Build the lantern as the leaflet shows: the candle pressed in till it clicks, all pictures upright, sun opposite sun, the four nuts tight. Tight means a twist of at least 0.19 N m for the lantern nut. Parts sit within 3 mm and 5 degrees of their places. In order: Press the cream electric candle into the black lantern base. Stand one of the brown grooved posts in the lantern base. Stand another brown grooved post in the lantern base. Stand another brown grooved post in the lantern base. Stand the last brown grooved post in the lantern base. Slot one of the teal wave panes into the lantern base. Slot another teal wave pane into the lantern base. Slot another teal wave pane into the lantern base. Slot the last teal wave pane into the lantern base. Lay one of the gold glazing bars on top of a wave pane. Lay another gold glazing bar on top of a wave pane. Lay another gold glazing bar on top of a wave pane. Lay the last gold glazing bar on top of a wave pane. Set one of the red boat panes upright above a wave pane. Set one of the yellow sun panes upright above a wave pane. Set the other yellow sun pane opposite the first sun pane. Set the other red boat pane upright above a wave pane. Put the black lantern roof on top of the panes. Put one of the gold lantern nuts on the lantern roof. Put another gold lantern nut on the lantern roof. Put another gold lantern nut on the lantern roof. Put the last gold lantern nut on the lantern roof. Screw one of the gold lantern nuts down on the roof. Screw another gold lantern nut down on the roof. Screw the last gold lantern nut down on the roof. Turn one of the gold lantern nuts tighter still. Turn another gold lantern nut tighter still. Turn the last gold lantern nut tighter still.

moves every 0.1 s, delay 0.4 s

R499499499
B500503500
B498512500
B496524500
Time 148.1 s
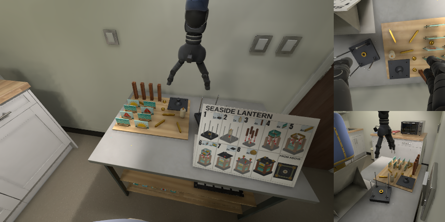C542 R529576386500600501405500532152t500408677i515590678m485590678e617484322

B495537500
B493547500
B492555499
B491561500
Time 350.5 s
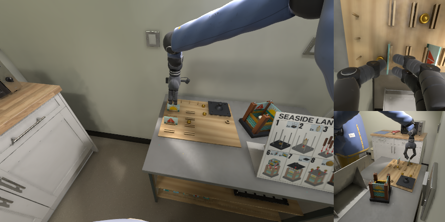C542 R514623413500600500483500401012t500482677i515516678m485516678e584493338

R499513500e497508504
R499509499e497506503
R498503499
R499501499
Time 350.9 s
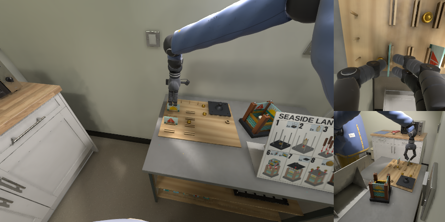C542 R514628414500600501483501401012t500482677i515516678m485516678e584496340

hold
hold
Rt500504500i500496500m500495500
Rt500505500
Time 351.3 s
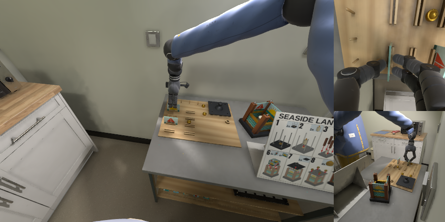C542 R514630414500600501483501401012t500482677i515516678m485516678e584497340

Rt500505500i500495500m500494500
Rt500505500i500495500m500494500
R499498500t500502500i500495500m500498500
R499493499t500502499i500499500m500497499
R500486499499500500500t500508496i500495497m500493496
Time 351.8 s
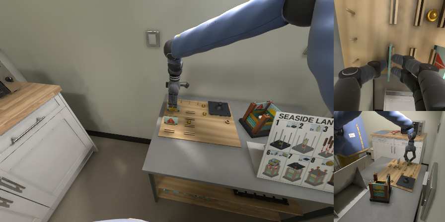C542 R514631414500600501483501401004t500486677i515513678m485513678e584497340

R505475497499502500500t500513494i500492496m500490495
R513468495500504500500t500514493i500490495m500489495
R527462490500509500500t500513494
R541461485500514500500
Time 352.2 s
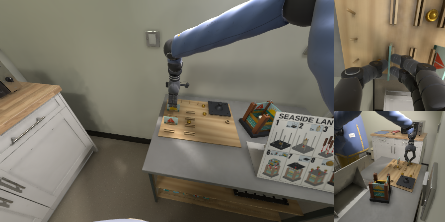C542 R514629414500600501483501401001t500487677i515511679m485511679e584495340

R550464481499516501500e547481476
R555468480499518501500e549483473
R556470480499519501500e549487472
R556473479499519500500e549491471
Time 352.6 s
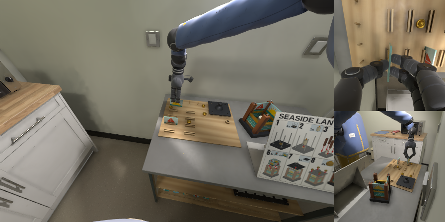C542 R523616411500600501474501403000t500489676i515510678m485510678e596487333

R557475479499519500500e547493470
R557477479498520500500e545494468
R559478478498520500500e544495466
R559479479499520500500e542496465
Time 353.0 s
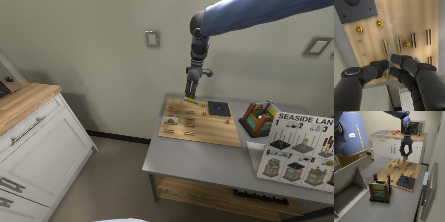C542 R548601402498600501447500415000t500489676i515510678m485510678e617480320

R560481478499520500500e541499465
R560482479498520501500e539501465
R560485478498520500500e537503465
R560488478498520500500e535505464
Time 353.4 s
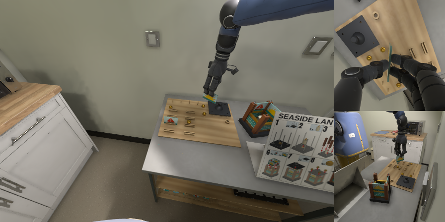C542 R570594394497600501428499431000t500489676i515510678m485510678e636477304

R560491478498521500500e533507464
R559495478499520500500e531509466
R552502481499518500500e527511472
R542508485499514500500
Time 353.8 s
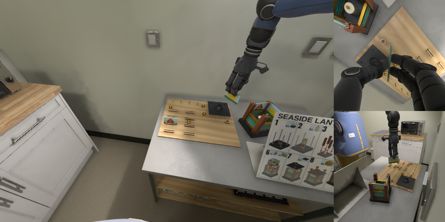C542 R598587384496600501409497458000t500489676i515510678m485510678e652478288

R525513490499509499500
R511512495499504499500
R501507499
hold
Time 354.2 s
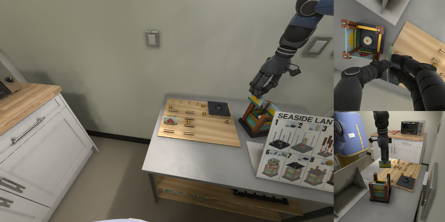C542 R618587377494600501402495481000t500489676i515510678m485510678e664482275

R498498499
hold
R499499499
R499501499503499500500
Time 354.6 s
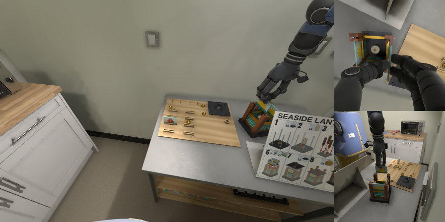C542 R624592376495600500401495486000t500489676i515510678m485510678e666485274

R499503499506498500500
R500503498
R499503498
R498502498
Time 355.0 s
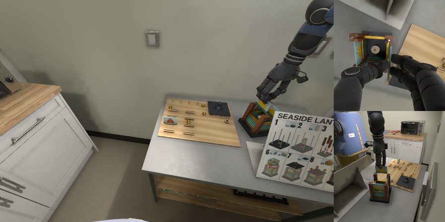C542 R624592376495600501401495486000t500489676i515510678m485510678e667485273

R498501497
R499501497499500500500
R499501499498500500500
R499502502497500500500
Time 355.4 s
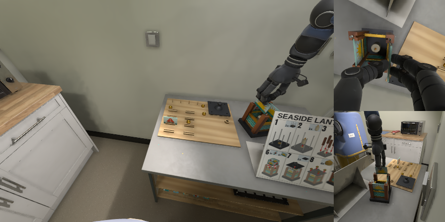C542 R624593375495600506401496484000t500489676i515510678m485510678e669487271

R498502503497500499500
R498500502498500499500
R498498500
hold
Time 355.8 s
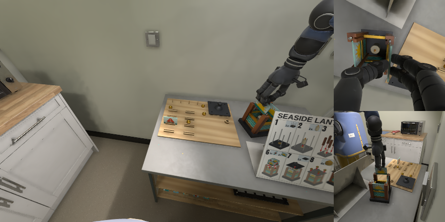C542 R624594375495600504401495484000t500489676i515510678m485510678e668487273

hold
R499503500
R498510500
R498518499e503509504
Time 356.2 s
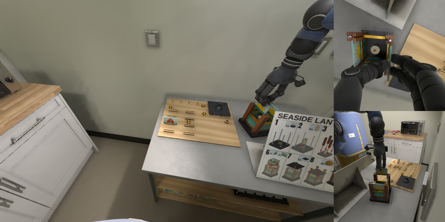C542 R624595376495600501401496484000t500489676i515510678m485510678e667487274

R499523499e504511504
R499521499t500512495i500489495m500490496
R499516499
R499510500
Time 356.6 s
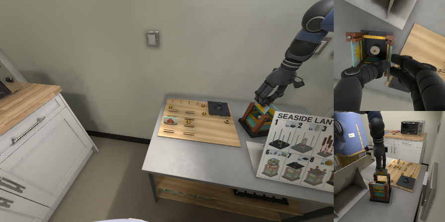C542 R624598376495600501401496484000t500489676i515510678m485510678e668488276

R499506499
R499503499
hold
hold
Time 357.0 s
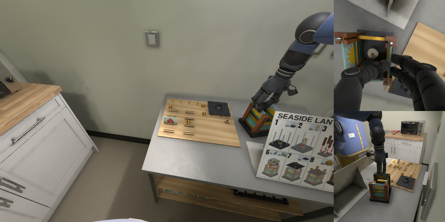C542 R624607376495600501401496484000t500489676i515510678m485510678e669492277

Rt500509496i500492497m500492497
Rt500503499i500497499m500497499
Rt500499500i500501500m500501500
Rt500498500i500502500m500502500
Rt500497500i500503500m500503500
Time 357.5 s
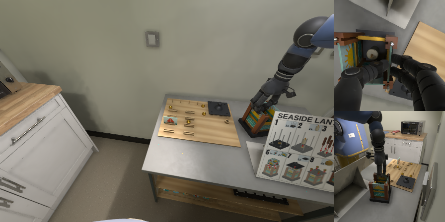C542 R624608376495600501401496484001t500487676i515512678m485511678e669493278

Rt500496500i500504500m500504500
hold
Rm500503500
R498497499t500499500
R498492499t500499500i500501500
R498485500500499501500
R495478500500498501500
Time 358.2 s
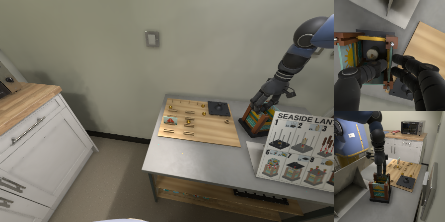C542 R624609376495600501401496484010t500483676i515515678m485515678e669493277

R489475500500497500500e492487501
R472478502500492499500
R456484503501487499500
R443492504501483499500e478490524
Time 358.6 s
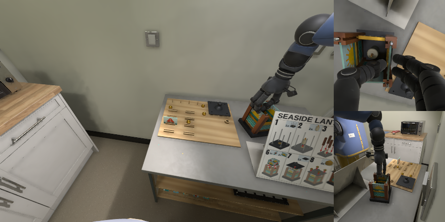C542 R624605376494600501402495483011t500482676i515516678m485516678e669491276

R437497504501481499500e474490529
R433500504500480499500e471491532
R433502503500480500500e469494533
R433504504501480500500e468496533
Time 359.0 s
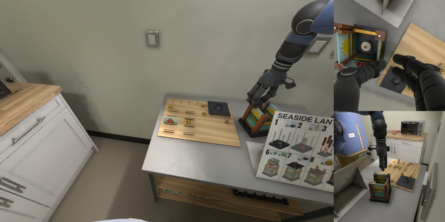C542 R608597377496600501406496467011t500482676i515516678m485516678e661484282

R433506503501479500500e466497533
R433508504501479500500e463499534
R434508504501480500500e461500534
R435510504501481500500e459502534
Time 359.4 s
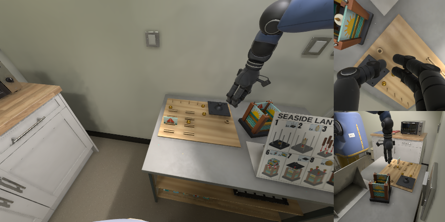C542 R584598379497600501417498444011t500482676i515516678m485516678e648480296

R434512504501480500500e456503534
R434515504501480500500e454506533
R435516503501480500500e452507532
R437519503500481499500e451510531
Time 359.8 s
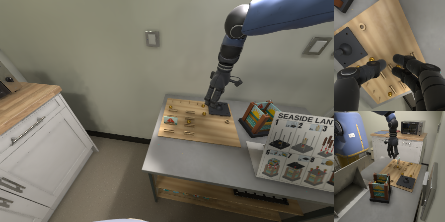C542 R556602381498600501437499422011t500482676i515516678m485516678e630479310

R440522503500482500500e451513530
R449526503501485500500
R462526502501488500500
R477523500501493500500
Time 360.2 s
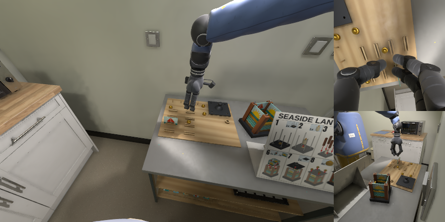C542 R530609382499600501462500407011t500482676i515516678m485516678e609480324

R490515500
R497507499501499501500
hold
R499499499500500500500
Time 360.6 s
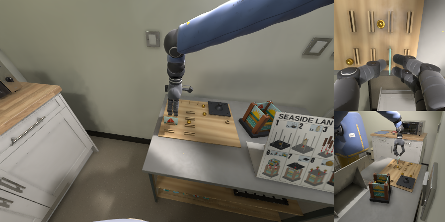C542 R511620384501600500482500402011t500482676i515516678m485516678e595486333

hold
R499501500
R499507500
R499514500
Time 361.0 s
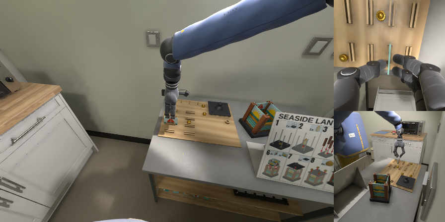C542 R509623384500600501483501401011t500482676i515516678m485516678e594488334

R499517499
R499515499
R499509499
hold
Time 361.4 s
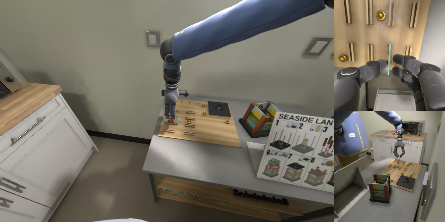C542 R509626384500600501483501401011t500482676i515516678m485516678e594490335

hold
hold
Rt500505500i500495500m500494500
hold
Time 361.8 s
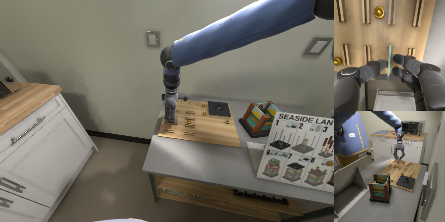C542 R509631384500600501483501401011t500482676i515516678m485516678e594493336

Rt500505500m500494500
Rt500505500i500495500m500494499
Rt500499500i500495500m500499499
Rt500501500i500499500m500498499
Rt500506497i500497498m500495498
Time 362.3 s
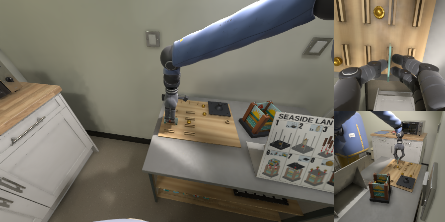C542 R509631384500600501483501401003t500486676i515513678m485512679e594493336

Rt500512495i500494497m500491497
Rt500515493i500491495m500489495
hold
R499495499i500491496e499497499
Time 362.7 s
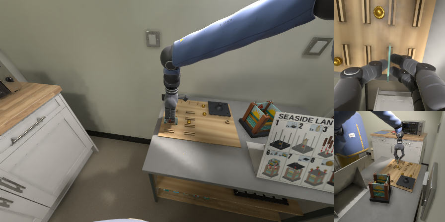C542 R509631384500600501483501401001t500487677i515510678m485510678e594493336

R499489499e500494497
R502481498e505489493
R507473498e510485489
R520466497499499500500e519479483
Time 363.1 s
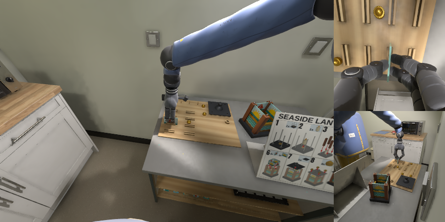C542 R509631384500600501483501401000t500488676i515510677m485509678e594493336

R535463494499498500500e531477477
R548464492499497500500e540477472
R555468491499496500500e542479469
R558471492499496500500e542481467
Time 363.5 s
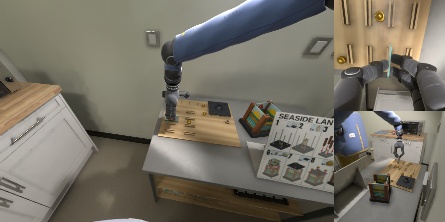C542 R512622383500600501483501401000t500489676i515510677m485509678e598485331

R559473491499496499500e540484466
R559475491499496499500e538486466
R560477491498496499500e536488466
R560478491498495499500e535489466
